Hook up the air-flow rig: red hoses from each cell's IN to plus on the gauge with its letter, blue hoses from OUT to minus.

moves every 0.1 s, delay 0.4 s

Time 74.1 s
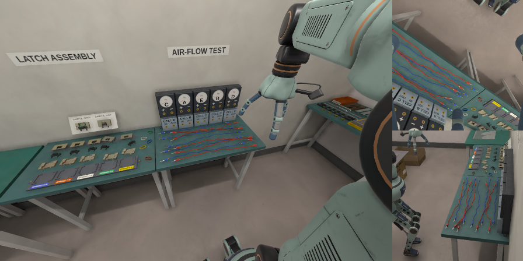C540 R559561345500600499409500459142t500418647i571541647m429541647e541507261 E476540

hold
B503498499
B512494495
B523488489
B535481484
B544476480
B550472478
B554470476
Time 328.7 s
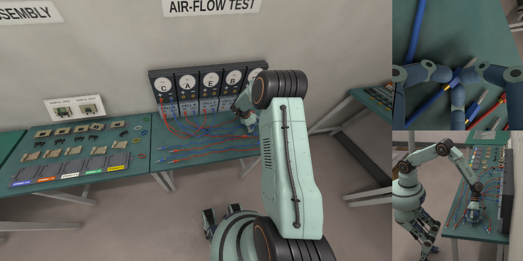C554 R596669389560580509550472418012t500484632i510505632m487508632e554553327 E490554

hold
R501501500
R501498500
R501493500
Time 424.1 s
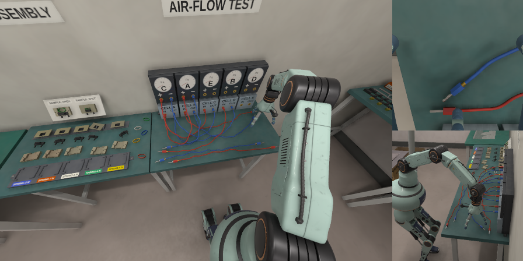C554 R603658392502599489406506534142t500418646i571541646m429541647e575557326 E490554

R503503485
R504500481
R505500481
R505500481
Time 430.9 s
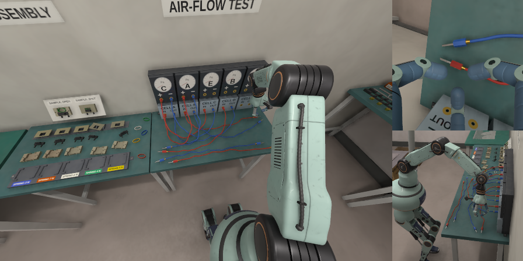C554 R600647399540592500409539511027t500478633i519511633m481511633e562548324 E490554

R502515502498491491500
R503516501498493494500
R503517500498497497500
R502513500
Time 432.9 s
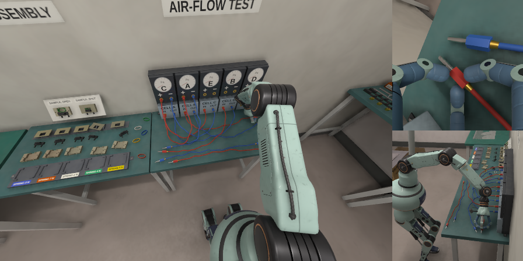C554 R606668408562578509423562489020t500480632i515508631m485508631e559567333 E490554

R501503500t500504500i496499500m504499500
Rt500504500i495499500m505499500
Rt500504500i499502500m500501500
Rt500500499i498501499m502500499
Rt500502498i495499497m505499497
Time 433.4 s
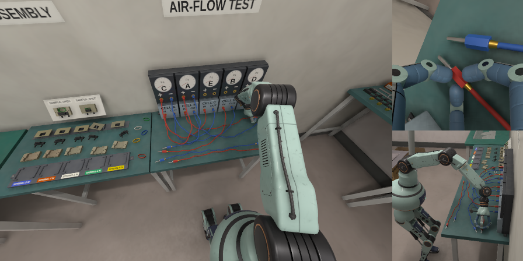C554 R606668408561578509422562489014t500485632i514506632m486507632e559567333 E490554

Ri495498497m505498497
hold
hold
Rt500501500
hold
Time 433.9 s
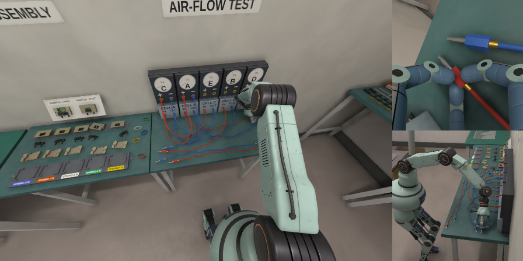C554 R606668408562578509422562489011t500488631i513505632m487506632e559567333 E490554

hold
R501500500
R501496500
R501491500m505500497
R501488500i494499497
R500492500
R500497500m505499497
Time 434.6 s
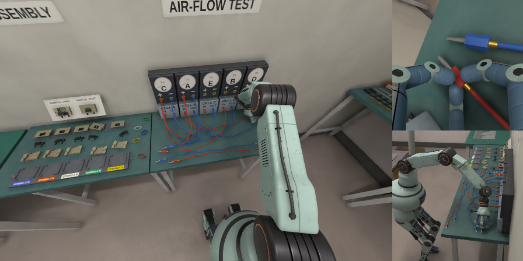C554 R606668408561578509422562489011t500488631i513505632m487506632e559567333 E490554

Rt500499501
Ri494499496
R499498500t500500501i493499495m507499496
R494491499500499500500t500503498i490497493m510497494
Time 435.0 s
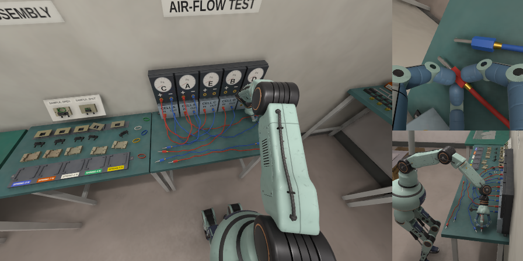C554 R606664408562578509423562489011t500489631i513505632m487506632e559565332 E490554

R489483496500497500500t500504498i489496492m511496493
R483480487498492501500
R480481478497488502500i488496492
R480487470496485503500
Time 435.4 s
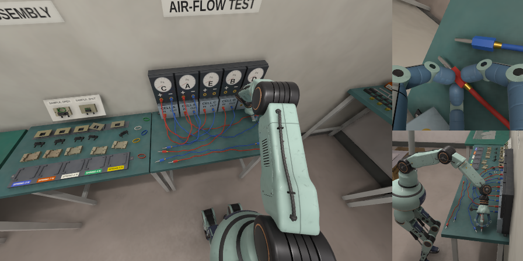C554 R606664408562578509423562489011t500488632i513505632m487506632e558564332 E490554

R482494464494484503500t500501500
R484499463494484504500
R484501463495484505500
R485500465496484506500
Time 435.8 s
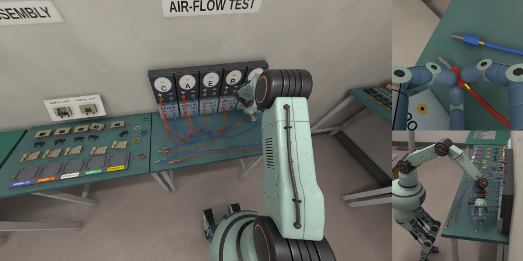C554 R598656401559579516424561477009t500490630i513505632m487506632e555552327 E490554

R484498467497484506500i488497491
R483497469498484507500m512497492
R482496471498484508500i487497491
R481495471499484508500
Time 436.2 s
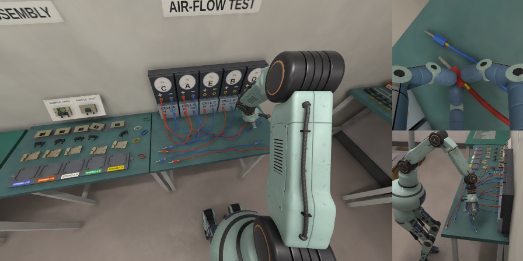C554 R591656386549584523429554454009t500490631i513505632m487506632e554538317 E490554

R480494473500485508500
R478492476501485509500
R477490478501485509500
R478487483503485509500t500501501
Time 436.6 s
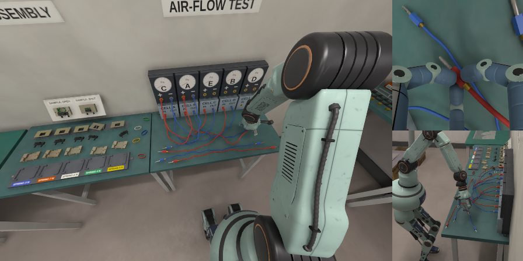C554 R583654373534589531438546436009t500490631i513505632m487506632e554527307 E490554

R478483490505485509500i487498491
R480479499506485508500m512498492
R482477508507486507500
R485477516508486507500
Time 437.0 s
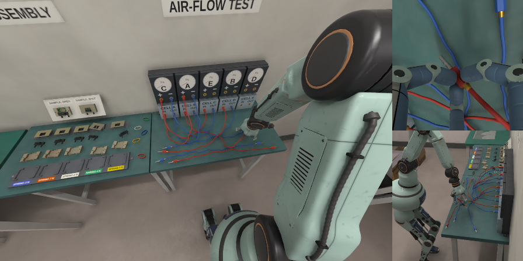C554 R573650364515591539449540424009t500490631i513505632m487506632e555519297 E490554

R488477522509486506500
R489478528509486505500t500500501
R489480534509485505500
R490484540509485505500
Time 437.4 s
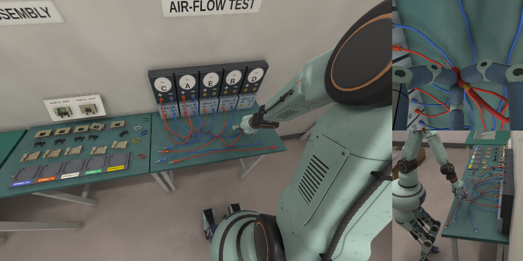C554 R564640365495587549462544419009t500490631i513506632m487506632e555514288 E490554

R490487546509486504500t500499501i487498490
R490490550509490502500
R490494550508494500500
R491499546506496500500
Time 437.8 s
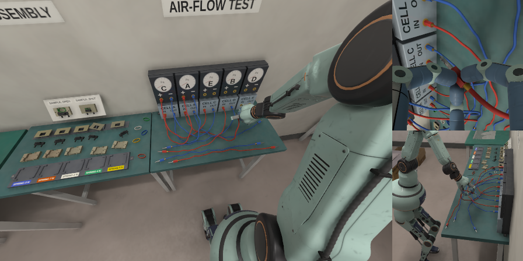C554 R558631378477579557477552418009t500490631i513506632m487506632e557514289 E490554

R493504541505498500500
R495506532504499500500i486498490
R496505523503499500500
R498503512
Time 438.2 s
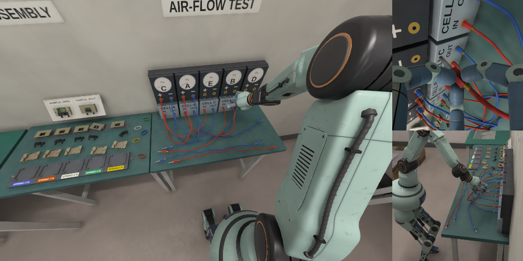C554 R554627399467572561487561422010t500489631i513505632m487506632e559521299 E490554

R500501504
R500499501501500500500
R500500500
hold
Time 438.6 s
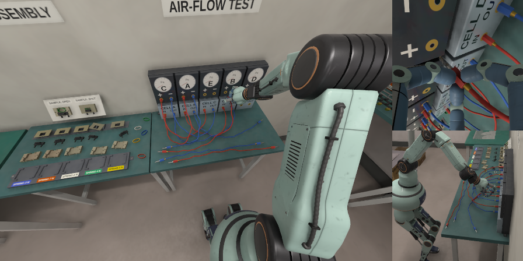C554 R551629412466569563489564424010t500489631i513506632m487506632e559528308 E490554

hold
hold
hold
hold
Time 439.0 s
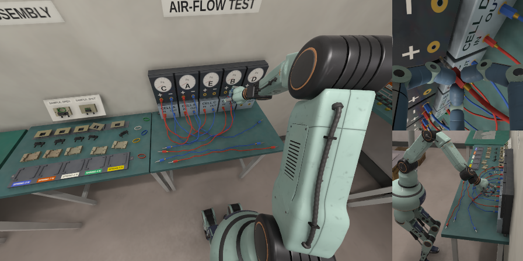C554 R551629412466569564489565425010t500489631i513506632m487506632e559529309 E490554

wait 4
Rm513497491
hold
hold
R500500505499500502500
R500501509498500504500
R499502511497499504500
R499501510498499504500
R499500507
R499499505
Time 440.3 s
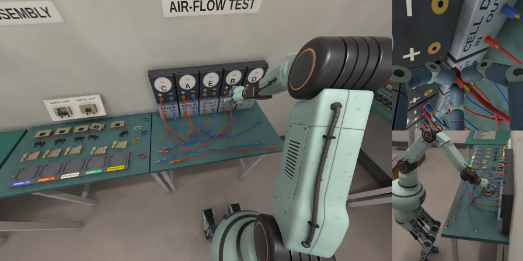C554 R552629414464569563488564424010t500489631i513506632m487506632e559529309 E490554

R499499505
R499500505500500501500
R499501504504500504500
R500500503508501508500
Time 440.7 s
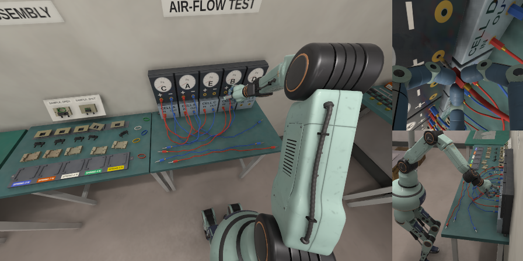C554 R551630417461568562486562423010t500489631i513506632m487507632e561533312 E490554

R501500502511502509500
R500500502513503507500
R500500502513505505500t500504496i490496494m510496493
R500499502513506504500
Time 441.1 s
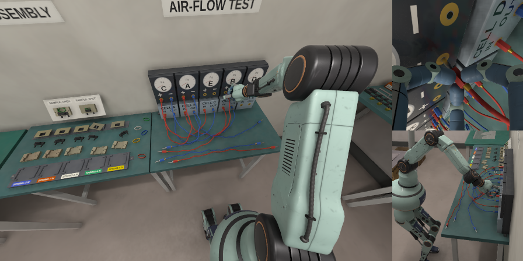C554 R550630419458564564483564425010t500489632i513506632m487506632e561534313 E490554

R500499503511506502500
Rt500501499
R500499502502501500500
hold
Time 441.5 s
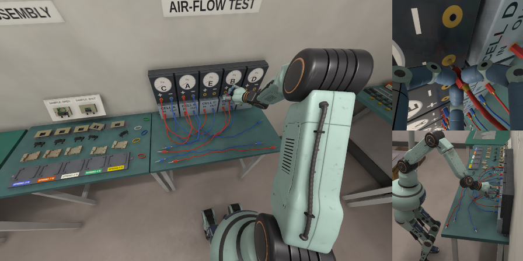C554 R550630420456548576473574438009t500491630i513506632m487506632e563536315 E490554

hold
R500500500
hold
hold
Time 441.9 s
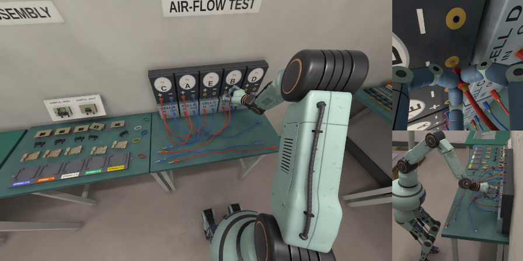C554 R550629420459541581470578445008t500493628i513506632m487505632e562537316 E490554

hold
hold
R499500503504502500500
R498499504507504499500
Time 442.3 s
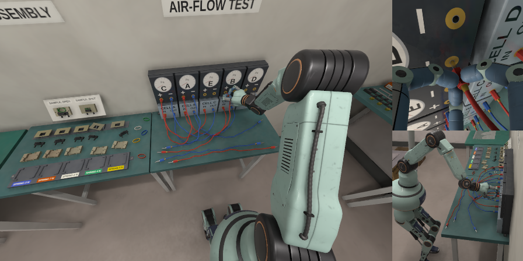C554 R550629420459541581470578445008t500493628i513505632m487505632e562537316 E490554

R498499504505503499500
R498499505502502500500
R499500506
R499500507
R498499508
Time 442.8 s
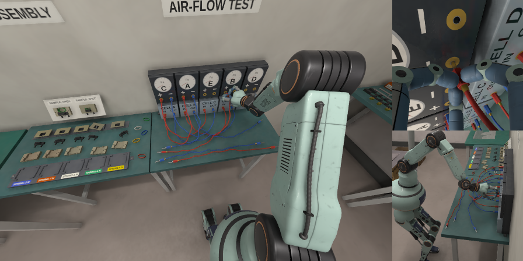C554 R550629420461538584469581450008t500493628i513505632m486505632e561537316 E490554

R498499508i490496494
hold
hold
hold
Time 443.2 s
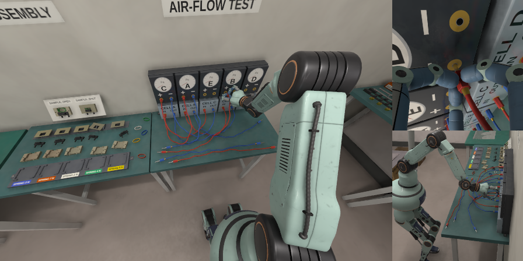C554 R550629422463536586468582452008t500493628i513506632m486505632e561538317 E490554

Rt500502499i488495492m512495492
R499499504t500505497i483493488m517493488
R499499505i483492487m517492487
R499499507m518492487
